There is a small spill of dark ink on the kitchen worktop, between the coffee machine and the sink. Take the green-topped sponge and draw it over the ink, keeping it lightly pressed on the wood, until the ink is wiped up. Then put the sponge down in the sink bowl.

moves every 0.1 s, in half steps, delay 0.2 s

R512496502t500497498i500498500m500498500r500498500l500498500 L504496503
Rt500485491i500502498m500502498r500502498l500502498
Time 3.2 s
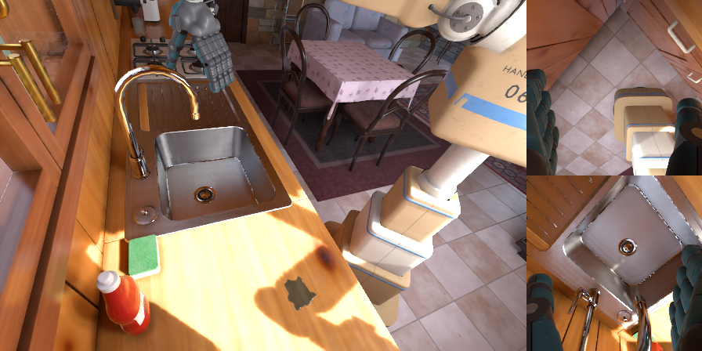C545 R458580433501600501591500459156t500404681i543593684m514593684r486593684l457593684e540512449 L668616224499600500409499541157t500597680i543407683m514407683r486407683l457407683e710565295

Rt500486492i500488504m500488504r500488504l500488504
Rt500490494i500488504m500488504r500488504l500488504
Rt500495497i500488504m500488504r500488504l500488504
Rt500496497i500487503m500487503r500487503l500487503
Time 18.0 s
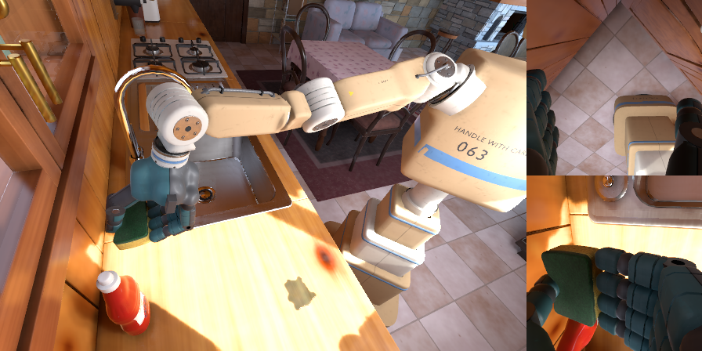C545 R457615322476597490590526534047t500418679i543490666m514490666r486490666l457490666e541564376 L668654224500600500409499541157t500597680i543407683m514407683r486407683l457407683e711606295

R511466506e510446481 L504470503e490448498
R511480506e508460481 L504482503e491462496
hold
hold
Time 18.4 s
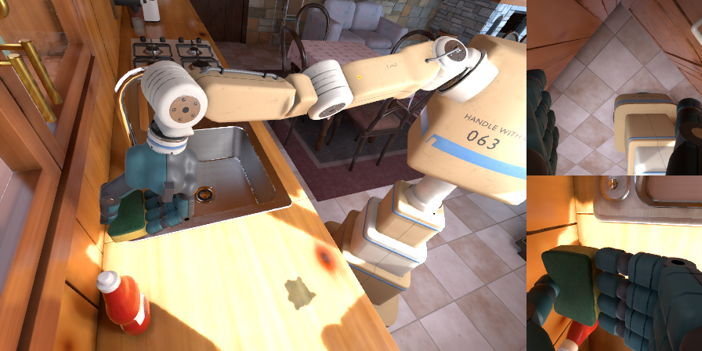C545 R457608322476597490590526535047t500418679i543490666m514490666r486490666l457490666e542555375 L668646224500600500409499541157t500597680i543407683m514407683r486407683l457407683e711597295

R509494506
hold
hold
R511494506500500500500
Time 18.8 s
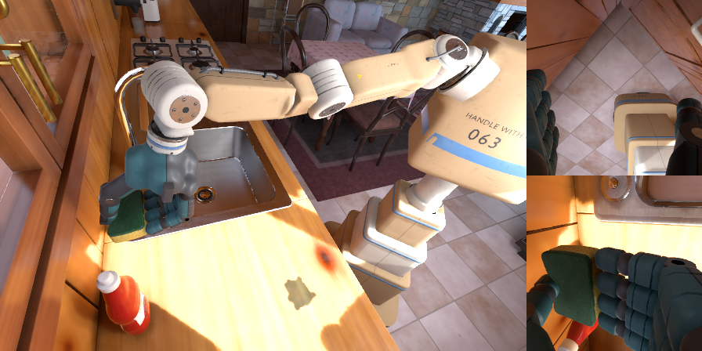C545 R457608322476597490590526534047t500418679i543490666m514490666r486490666l457490666e542554376 L668647224500600501409499541157t500597680i543407683m514407683r486407683l457407683e711596295

hold
hold
hold
R522494512
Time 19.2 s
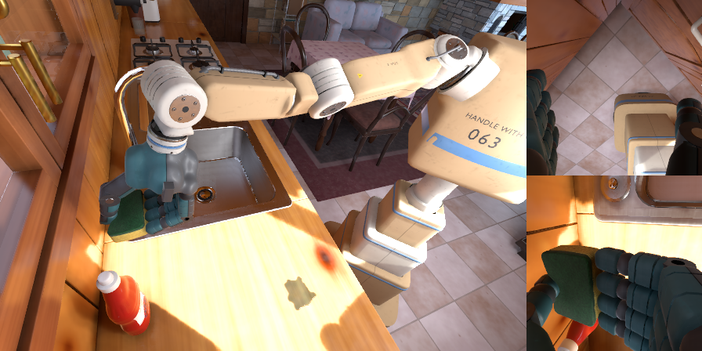C545 R457608322476597491590525535047t500418679i543490666m514490666r486490666l457490666e542554375 L668647224500600501409499541157t500597680i543407683m514407683r486407683l457407683e711596295

R540494517
R545496520
R556498518
R574502518
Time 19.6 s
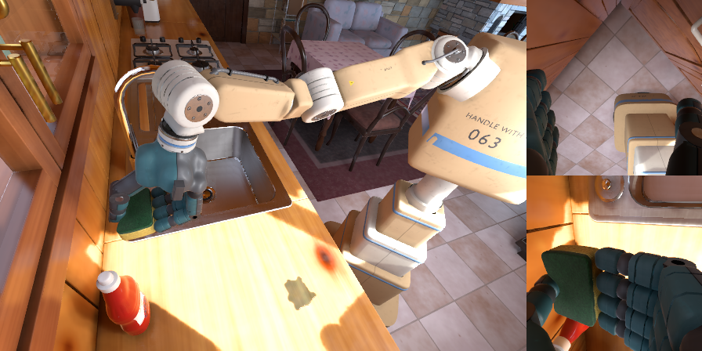C545 R462608324476597491590526535047t500418679i543490666m514490666r486490666l457490666e541561381 L668647224500600501409499541157t500597680i543407683m514407683r486407683l457407683e711596295

R587510514
R593520503498492498500
R596530489498484498500
R592536476500482498500
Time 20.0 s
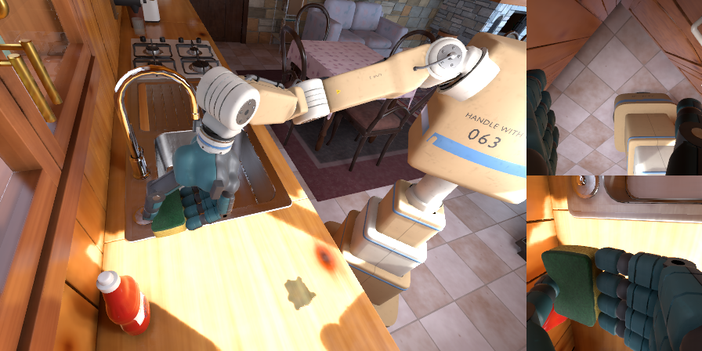C545 R478610326475596490590527535047t500418679i543490666m514490666r486490666l457490666e540573395 L668646224500600501409499541157t500597680i543407683m514407683r486407683l457407683e711595295

R588542465500482498500
R586544461500482498500
R584544463500480498500
R584544463500480498500
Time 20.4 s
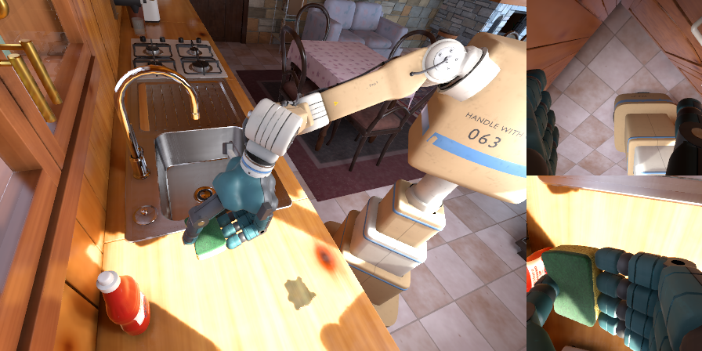C545 R497619320476596487584527547047t500418679i543490666m514490666r486490666l457490666e544584400 L668647224500600501409499541157t500597680i543407683m514407683r486407683l457407683e710595295

R584542463500482498500
R584542463500482498500
R583542460500482500500
R582542462500482500500
